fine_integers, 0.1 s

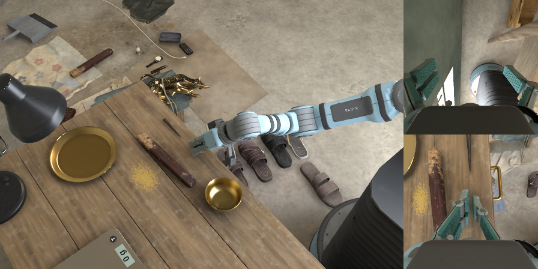R 479 -555 785, 29 -55 -78, -93 5 -38, 6. L 548 268 766, 0 4 -100, 9 -100 -4, 120. Camera 898 -8 1796, -37 -46 -81, -78 62 0
47858,-55486,78516,18353,-21663,9648,576,54840,26824,76615,-30986,-1418,40,11999

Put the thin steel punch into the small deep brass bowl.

47875,-55811,79488,18351,-21668,9645,789,54840,26825,76616,-30988,-1420,40,12000
